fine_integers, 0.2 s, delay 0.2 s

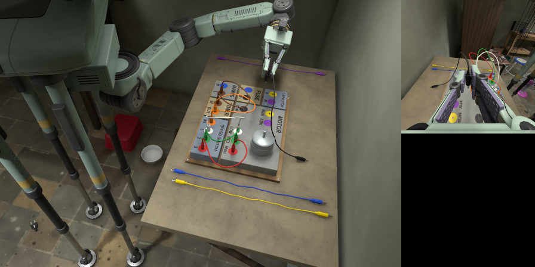R 680 11 241, -35 -88 -32, -94 34 11, 11. Base. Camera 405 -749 845, 5 65 -76, 100 -8 0
68021,1051,24068,11934,-15622,7184,1077,0,0,0

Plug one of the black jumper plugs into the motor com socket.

63904,4724,14025,10935,-15426,8407,0,-4,2,-1
